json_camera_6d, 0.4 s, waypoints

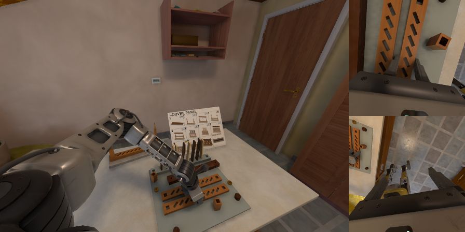R 347 161 61, 0 91 42, 78 27 -57, 110. L 109 369 533, 33 81 49, 30 40 -86, 37. Base. Head 39 25. Camera 583, 0 -91 -42
{"right": {"position": [0.347, 0.161, 0.061], "rotation": [0.629, -0.327, 0.705, 0.777, 0.267, -0.570], "gripper": 0.110}, "left": {"position": [0.109, 0.369, 0.533], "rotation": [0.893, -0.436, 0.109, 0.301, 0.401, -0.865], "gripper": 0.037}, "base": [0.000, 0.000, 0.000], "head": [0.681, 0.435]}

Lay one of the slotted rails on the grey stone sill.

{"right": {"position": [0.347, 0.161, 0.061], "rotation": [0.629, -0.328, 0.705, 0.777, 0.267, -0.570], "gripper": 0.110}, "left": {"position": [0.109, 0.358, 0.528], "rotation": [0.895, -0.430, 0.119, 0.304, 0.393, -0.868], "gripper": 0.030}, "base": [0.000, 0.000, 0.000], "head": [0.680, 0.435]}
